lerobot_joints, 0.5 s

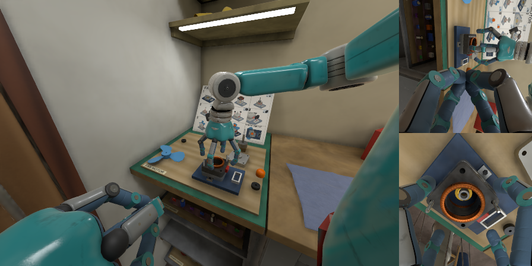R joints 33 71 -48 120 69 -83 -147, 359 -351 985, 2 -1 -100, -95 -32 -1, 87, tips 0 -52 123, 49 0 123, 0 49 123, -49 0 123. L joints 20 13 -66 133 0 -69 -114, 265 -92 1077, 46 -76 -46, 74 4 67, 3, tips 0 8 122, 7 0 122, 0 -8 123, -7 0 122. Torso joints 600. Base. Head -44 24. Camera 142 -64 1229, 66 -63 -41, -69 -72 0
{"right_j1.pos": 32.8, "right_j2.pos": 71.0, "right_j3.pos": -47.6, "right_j4.pos": 119.6, "right_j5.pos": 69.4, "right_j6.pos": -83.3, "right_j7.pos": -146.7, "right_grip.pos": 69, "right_thumb_x.pos": 0.0, "right_thumb_y.pos": -51.7, "right_thumb_z.pos": 123.1, "right_index_x.pos": 48.7, "right_index_y.pos": 0.0, "right_index_z.pos": 123.3, "right_middle_x.pos": 0.0, "right_middle_y.pos": 49.0, "right_middle_z.pos": 123.1, "right_ring_x.pos": -48.8, "right_ring_y.pos": 0.0, "right_ring_z.pos": 123.1, "left_j1.pos": 19.5, "left_j2.pos": 12.6, "left_j3.pos": -65.8, "left_j4.pos": 133.5, "left_j5.pos": 0.3, "left_j6.pos": -68.8, "left_j7.pos": -114.0, "left_grip.pos": 2, "left_thumb_x.pos": 0.0, "left_thumb_y.pos": 8.4, "left_thumb_z.pos": 122.0, "left_index_x.pos": 7.3, "left_index_y.pos": 0.0, "left_index_z.pos": 122.1, "left_middle_x.pos": 0.0, "left_middle_y.pos": -7.5, "left_middle_z.pos": 122.6, "left_ring_x.pos": -7.2, "left_ring_y.pos": 0.0, "left_ring_z.pos": 122.1, "t1.pos": 600.4, "forward.pos": 0.0, "left.pos": 0.0, "turn_left.pos": 0.0, "pan.pos": -43.8, "tilt.pos": 24.2}

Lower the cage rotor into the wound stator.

{"right_j1.pos": 33.3, "right_j2.pos": 71.6, "right_j3.pos": -47.1, "right_j4.pos": 120.2, "right_j5.pos": 70.4, "right_j6.pos": -83.9, "right_j7.pos": -146.6, "right_grip.pos": 69, "right_thumb_x.pos": 0.0, "right_thumb_y.pos": -50.3, "right_thumb_z.pos": 123.1, "right_index_x.pos": 50.5, "right_index_y.pos": 0.0, "right_index_z.pos": 123.2, "right_middle_x.pos": 0.0, "right_middle_y.pos": 50.0, "right_middle_z.pos": 123.1, "right_ring_x.pos": -50.1, "right_ring_y.pos": 0.0, "right_ring_z.pos": 123.0, "left_j1.pos": 19.5, "left_j2.pos": 12.6, "left_j3.pos": -65.8, "left_j4.pos": 133.5, "left_j5.pos": 0.3, "left_j6.pos": -68.9, "left_j7.pos": -114.0, "left_grip.pos": 0, "left_thumb_x.pos": 0.0, "left_thumb_y.pos": 6.4, "left_thumb_z.pos": 120.9, "left_index_x.pos": 3.8, "left_index_y.pos": 0.0, "left_index_z.pos": 120.2, "left_middle_x.pos": 0.0, "left_middle_y.pos": -3.3, "left_middle_z.pos": 120.4, "left_ring_x.pos": -3.8, "left_ring_y.pos": 0.0, "left_ring_z.pos": 120.2, "t1.pos": 600.4, "forward.pos": 0.0, "left.pos": 0.0, "turn_left.pos": 0.0, "pan.pos": -43.7, "tilt.pos": 24.1}
